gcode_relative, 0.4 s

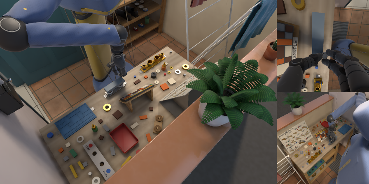R 343 -466 111, -5 2 -100, -88 48 5, 2, tips 0 -12 176, 15 18 177, -15 7 177. Base. Camera 722 -1112 1009, -19 51 -84, 93 36 1

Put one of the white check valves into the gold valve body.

G91 G1 X57.3 Y82.3 Z-6.4 A0.1 B0.5 C1.2 S0.0
